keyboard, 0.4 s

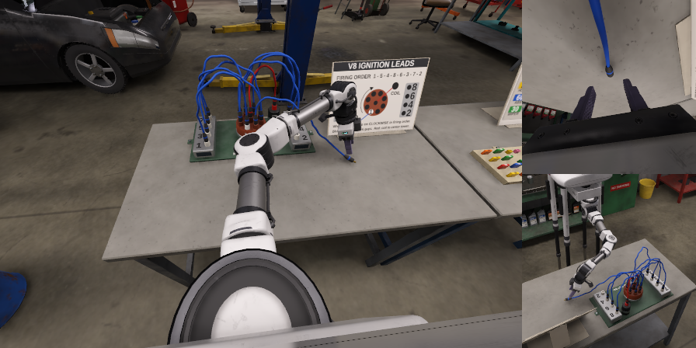R 348 524 549, 40 91 -14, 35 -1 94, 50. Base. Head -6 52. Camera 606, 0 79 62, 100 0 0

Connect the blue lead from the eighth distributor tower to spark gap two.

> d3 f5 k1 q1
